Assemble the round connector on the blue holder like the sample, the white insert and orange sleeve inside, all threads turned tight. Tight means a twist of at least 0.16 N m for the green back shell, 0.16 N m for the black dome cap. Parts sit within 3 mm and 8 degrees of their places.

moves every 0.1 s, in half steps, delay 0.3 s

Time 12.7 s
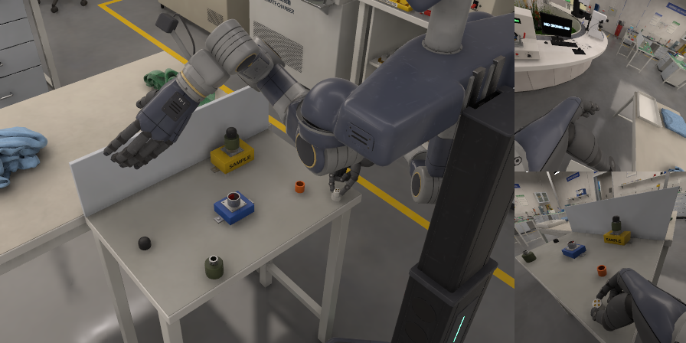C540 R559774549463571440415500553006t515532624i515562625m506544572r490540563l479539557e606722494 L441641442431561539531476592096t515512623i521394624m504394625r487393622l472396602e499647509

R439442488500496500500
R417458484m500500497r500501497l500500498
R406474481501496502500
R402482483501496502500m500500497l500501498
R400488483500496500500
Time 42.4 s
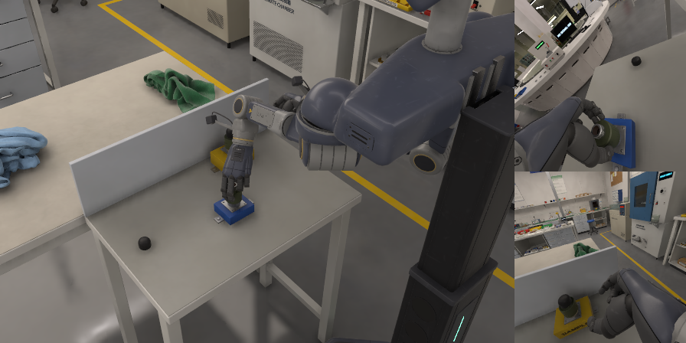C540 R509739593428570496494500600029t515516624i515577625m507544574r490540566l478539559e613722526 L481761535500600500527500596046t515484624i524423625m507424626r490460566l478461560e537693502

Lt500492499i499502499m500504498
Lt501482497i499506498m499509497r500500497l501500498
Lt502475495i499510498m499512497
Lr500500497l501499497
L501498497500508500500t502477495i499512498m500512497r500500497
L501498496500528500500t502477495l501500498e525512488
L501500497502554499500m500512496r500500497l500500498
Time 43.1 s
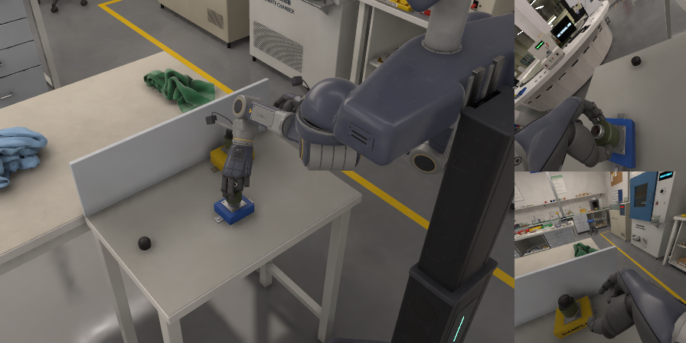C540 R509739593428570496494500600029t515516624i515577625m507544574r490540566l478539559e613722526 L481761535500600500527500596040t515482624i524427625m506427625r490460564l479461558e537693502

L501500497502580499500
L499500498500598500500r500499497l500500498e564558423
L499500498501604502500
L501500497501604502500r500499497l500499498
L501500497500604500500
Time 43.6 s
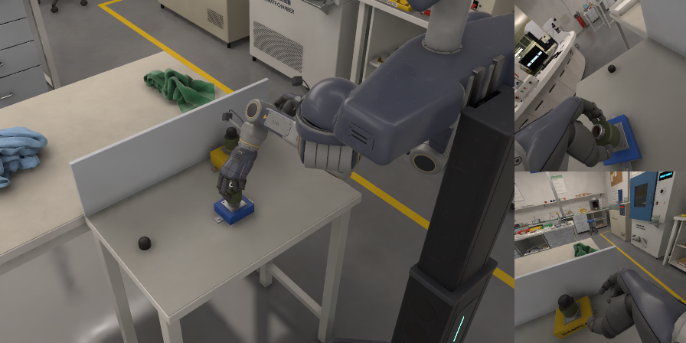C540 R510739593428570496494500600029t515516624i515577625m507544574r490540566l478539559e613722526 L481761535500600500569500572040t516482624i524428625m506428625r490460560l479460555e547700494

L499500498499604498500
L499500498500604500500t500476495r500499499l500499498
L501500497500602500500
L501500497500600500500
L499500498502598499500e448518454
